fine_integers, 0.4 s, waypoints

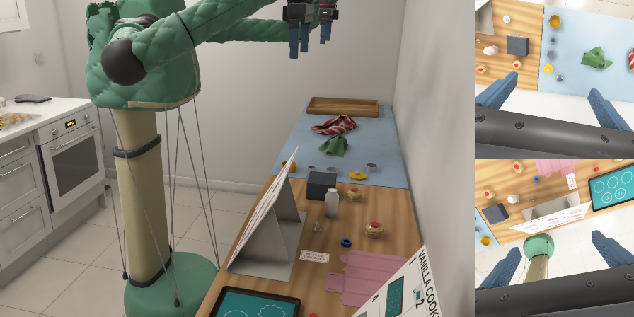R 744 -453 628, 0 0 -100, 0 -100 0, 110. L 706 192 593, 0 0 -100, 0 100 0, 110. Base. Camera 996 -1567 774, -34 86 -37, 93 36 -2
74447,-45282,62825,-31398,-2,44,11000,70585,19227,59278,-17,-31402,-32,11000,0,0,0

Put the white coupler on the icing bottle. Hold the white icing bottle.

74489,-45218,62843,-31405,-1,51,11000,70626,19295,59268,-16,-31391,-25,11000,5033,-2414,1427
